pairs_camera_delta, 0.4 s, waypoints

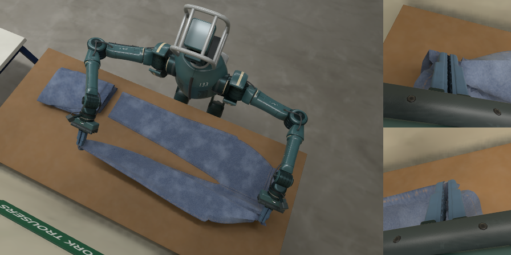R -526 72 989, -36 90 24, -91 -40 12, 6. L 314 406 927, -34 91 24, -92 -38 13, 3. Base. Camera 1181, 0 -32 -95

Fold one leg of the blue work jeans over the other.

R: position x=+10 y=-26 z=-4 rotation rx=-1.5 ry=-0.9 rz=+0.0 grip=+1 | L: position x=+9 y=-20 z=-3 rotation rx=-1.0 ry=-0.3 rz=+0.6 grip=-2 | base forward=+0 left=+0 turn_left=+0.0
